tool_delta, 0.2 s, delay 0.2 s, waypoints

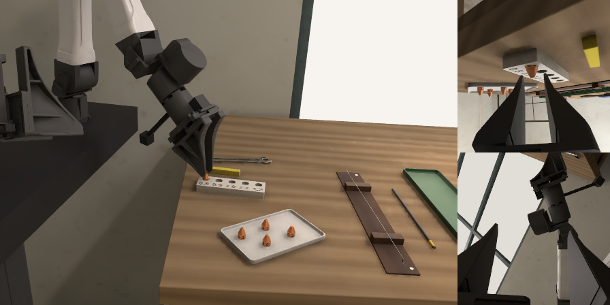R -211 215 538, 65 20 73, -74 34 57, 75. L -28 368 774, 62 69 -37, 51 0 86, 21. Camera 403, 2 39 92, 100 -6 0

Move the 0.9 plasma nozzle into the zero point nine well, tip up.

L504499507
